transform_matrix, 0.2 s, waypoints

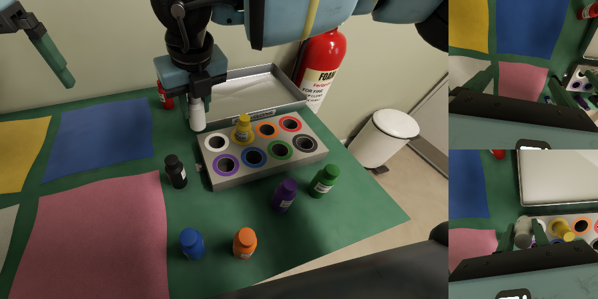R 549 -23 118, 17 4 -98, 26 -97 0, 35. L 537 227 221, 0 0 -100, 0 -100 0, 110. Base. Head -12 52. Camera 221 -16 389, 60 -13 -79, -21 -98 0
right matrix: 0.950 0.260 0.171 0.549 0.256 -0.966 0.043 -0.023 0.177 0.002 -0.984 0.118; gripper: 0.035
left matrix: 1.000 0.001 0.000 0.537 0.001 -1.000 -0.001 0.227 0.000 0.001 -1.000 0.221; gripper: 0.110
base: 0.000 0.000 0.000
head: -0.210 0.906

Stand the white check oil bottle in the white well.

right matrix: 0.960 0.229 0.163 0.527 0.225 -0.974 0.041 -0.049 0.168 -0.003 -0.986 0.115; gripper: 0.024
left matrix: 1.000 0.001 0.000 0.537 0.001 -1.000 0.000 0.227 0.000 0.000 -1.000 0.221
